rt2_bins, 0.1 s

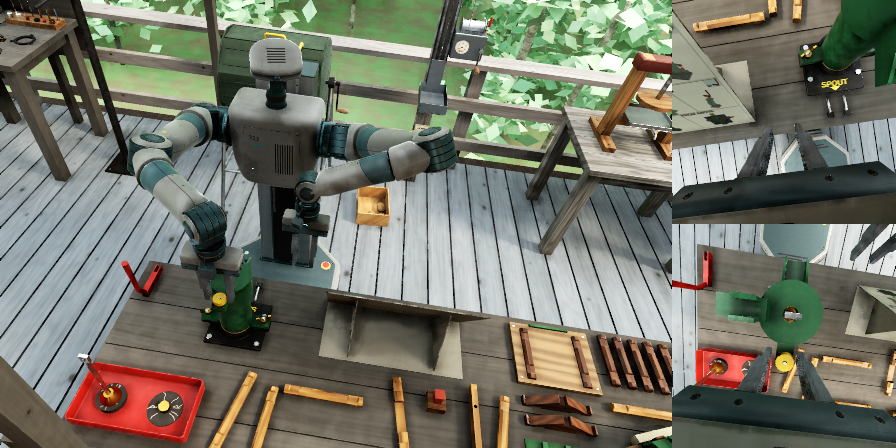R 712 12 281, -1 0 -100, 0 100 0, 46. L 470 176 158, 20 0 -98, 0 -100 0, 40. Base. Camera 1307 310 1206, -69 -4 -72, -14 99 8

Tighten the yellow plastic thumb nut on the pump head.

0 128 128 128 128 128 128 164 128 128 128 128 128 128 175 128 128 128
